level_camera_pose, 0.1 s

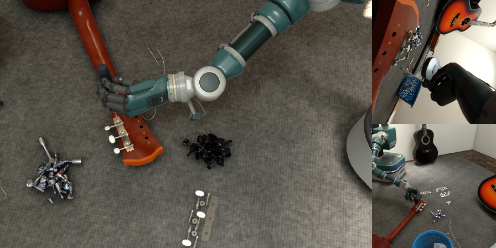R -103 852 528, -83 23 51, -54 -10 -84, 19, tips 4 28 123, 21 61 125, 4 63 126, -12 64 123, -27 60 109. Camera 1004, 7 88 46, 100 -8 0
R474713382417523551446490416019t500500500i500500500m500500500r500500500l500500500

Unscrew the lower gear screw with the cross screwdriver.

R474713382439525575422496438003t506522493i499488495m501494497r500495499
